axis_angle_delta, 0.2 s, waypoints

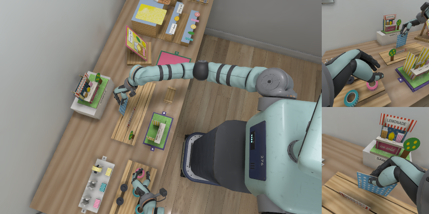R 654 -159 940, -1 57 -82, 98 -15 -12, 0, tips 12 31 105, 17 42 105, 4 45 105. L 478 143 964, -10 -64 -76, -99 15 0, 15, tips 13 -26 105, 18 -53 106, 3 -53 106. Base. Camera 415 85 1809, 4 -28 -96, -99 -15 0

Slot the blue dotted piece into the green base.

right position: -4.9 3.2 4.3; rotation: 0.40 -0.91 0.07 0.5; thumb: 0.1 0.4 -0.2; index: 0.0 0.1 0.0; middle: 0.0 0.0 -0.1
left position: 0.0 0.1 0.0; rotation: 0.97 0.06 0.25 0.4; gripper: 1.4; thumb: 0.0 0.0 0.0; index: 0.0 0.0 0.0; middle: 0.0 0.0 0.0
base: 0.0 0.0 0.0
